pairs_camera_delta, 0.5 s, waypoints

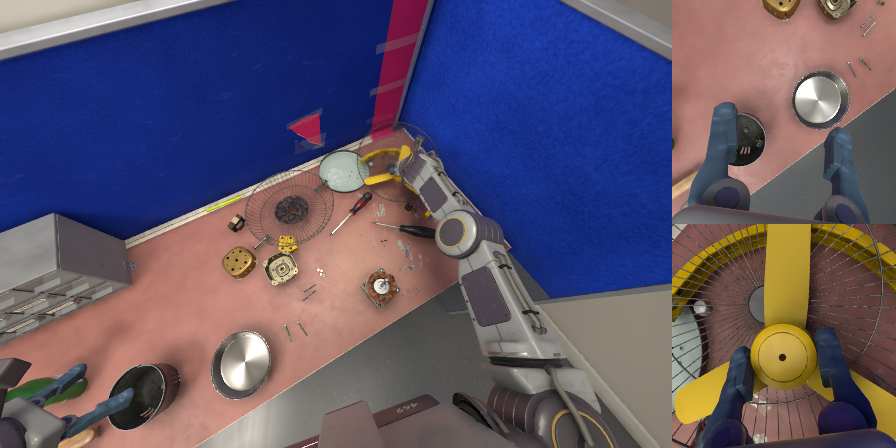R 226 -181 790, 2 -13 99, 100 2 -2, 49. L -350 241 339, 11 0 99, 93 36 -10, 72. Base. Head -17 66. Camera 715, 0 -41 -91

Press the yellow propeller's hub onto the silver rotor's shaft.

R: position x=+0 y=-6 z=-14 rotation rx=+0.1 ry=+0.0 rz=+0.0 grip=-9 | L: position x=+0 y=+0 z=+0
